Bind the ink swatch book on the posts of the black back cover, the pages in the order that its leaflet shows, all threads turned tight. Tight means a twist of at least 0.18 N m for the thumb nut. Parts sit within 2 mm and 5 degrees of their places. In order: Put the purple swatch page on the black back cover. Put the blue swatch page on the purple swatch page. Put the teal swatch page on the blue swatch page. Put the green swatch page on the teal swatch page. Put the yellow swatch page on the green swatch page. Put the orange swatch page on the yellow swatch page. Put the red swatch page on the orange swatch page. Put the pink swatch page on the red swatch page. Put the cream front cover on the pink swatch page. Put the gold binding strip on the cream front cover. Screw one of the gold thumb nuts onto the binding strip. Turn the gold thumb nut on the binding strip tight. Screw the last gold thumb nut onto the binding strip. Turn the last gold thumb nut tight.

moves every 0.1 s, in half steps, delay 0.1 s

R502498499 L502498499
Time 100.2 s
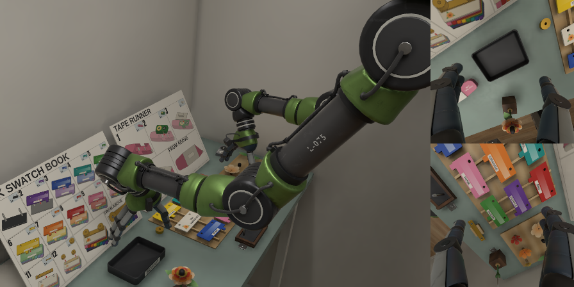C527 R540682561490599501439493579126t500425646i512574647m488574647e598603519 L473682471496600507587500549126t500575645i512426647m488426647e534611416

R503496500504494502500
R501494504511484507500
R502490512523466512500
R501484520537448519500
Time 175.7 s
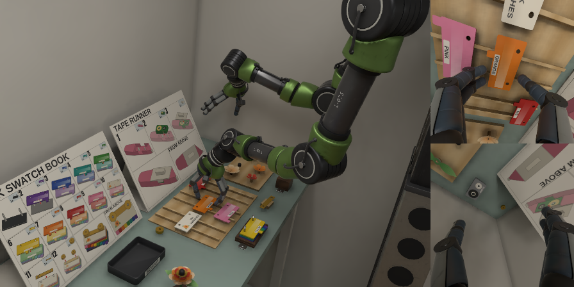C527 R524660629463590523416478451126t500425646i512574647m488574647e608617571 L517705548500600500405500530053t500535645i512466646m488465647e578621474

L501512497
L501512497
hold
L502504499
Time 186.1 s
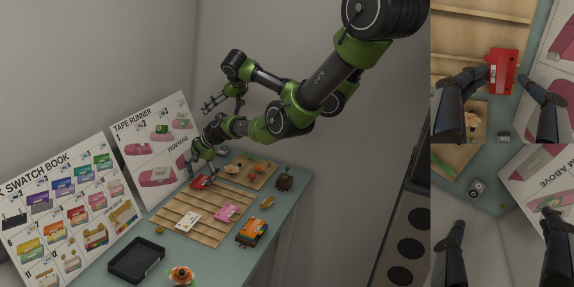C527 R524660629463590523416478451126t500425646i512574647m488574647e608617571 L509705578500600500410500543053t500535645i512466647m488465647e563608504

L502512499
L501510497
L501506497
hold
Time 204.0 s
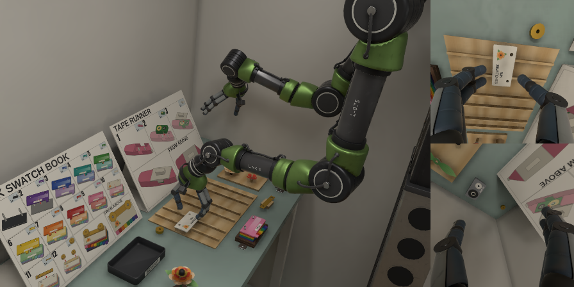C527 R524660629463590523416478451126t500425646i512574647m488574647e608617571 L503698519500600500410500544053t500535645i512465646m488465647e586623460

L502512499
hold
hold
hold
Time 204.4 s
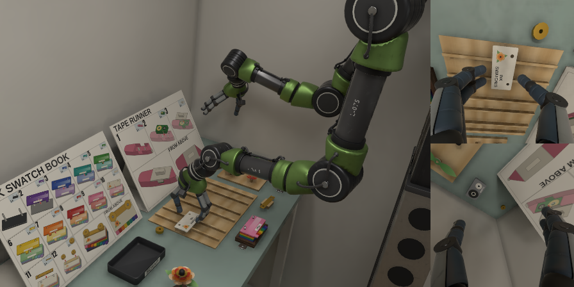C527 R524660629463590523416478451126t500425646i512574647m488574647e608617571 L503701519499600500410500544053t500535645i512465646m488465647e585623461

hold
L502500499
L502504499
L501508502
L499512503501502497500
L499512503
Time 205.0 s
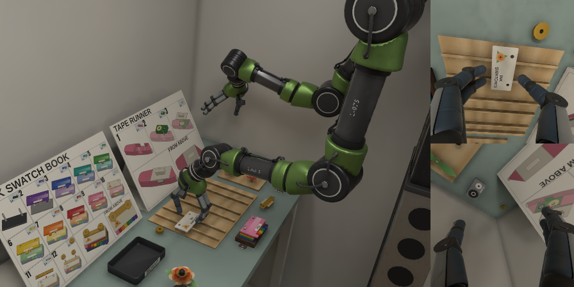C527 R524660629463590523416478451126t500425646i512574647m488574647e608617571 L503701519499600500410500544053t500535645i512465646m488465647e585623461

L500514500
L502514499500500500500
L502514499
L502514499
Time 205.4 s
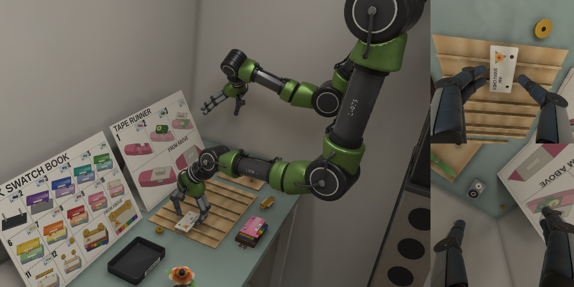C527 R524660629463590523416478451126t500425646i512574647m488574647e608617571 L502704520501600500410500545053t500535645i512465646m488465647e584623462

L502512499
L500512500
L502512499
L502510499
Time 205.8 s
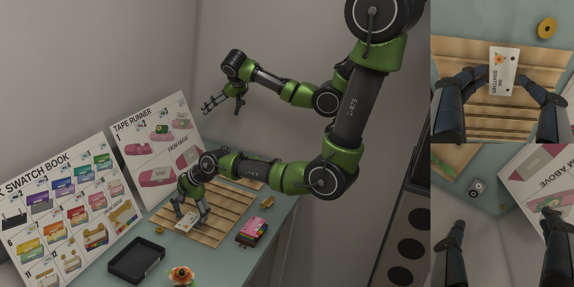C527 R524660629463590523416478451126t500425646i512574647m488574647e608617571 L502706520500600500410500544053t500535645i512465646m488465647e583623462

L502506499
hold
hold
hold
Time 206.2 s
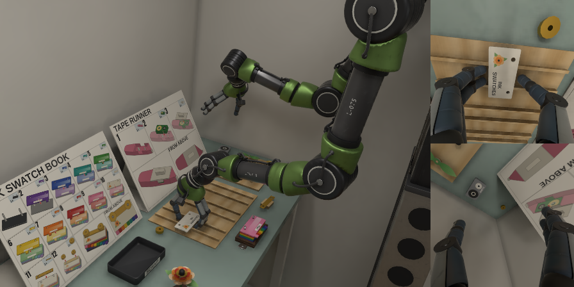C527 R524660629463590523416478451126t500425646i512574647m488574647e608617571 L502708520500600500410500544053t500535645i512465646m488465647e583623463

Lt500495500i500505500m500505500
hold
Li500505500m500505500
Lt500495500i500505500m500505500
Li500505500m500505500
Lt500499500i500501500m500501500
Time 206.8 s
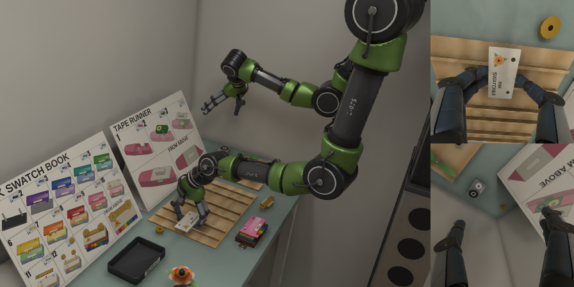C527 R524660629463590523416478451126t500425646i512574647m488574647e608617571 L502708520500600500410500544045t500531645i512469647m488469647e583623463

Lt500496499i500504499m500504499
Lt500491497i500507498m500507498
L502494499t500489497i500509498m500509498
L502480499
L503458498501500502500t500490498i500509498m500509498
L510432497502500503500
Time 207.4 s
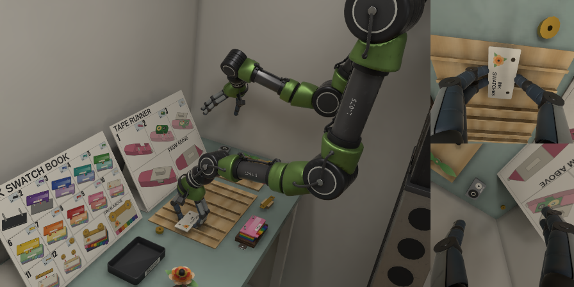C527 R524660629463590523416478451126t500425646i512574647m488574647e608617571 L502707520500600500410500544041t500529645i512470646m488470647e583623463

L527420494506500506500
L559430490509500511500
L592450488511502512500
L619474484511502512500
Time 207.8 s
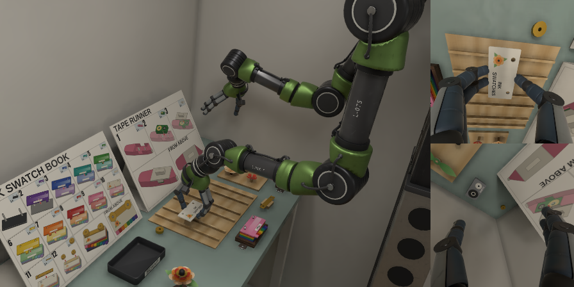C527 R524660629463590523416478451126t500425646i512574647m488574647e608617571 L506696519497600503410496544041t500529645i512471646m488471646e590623457

L634488482509502509500
L642496480506502503500
L642498483501502497500
L635500484492502491500
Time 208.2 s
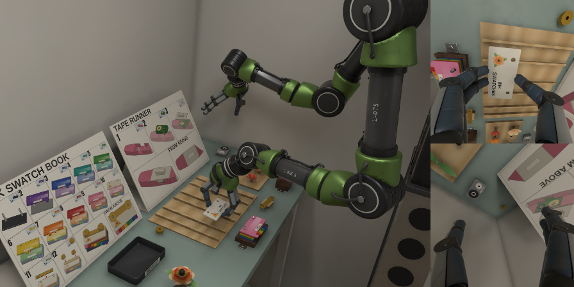C527 R524660629463590523416478451126t500425646i512574647m488574647e608617571 L526692517491599508411489545041t500529645i512471646m488471646e603620442

L621502487488502486500
L599510488488500486500
L571520492489500488500
L541530495
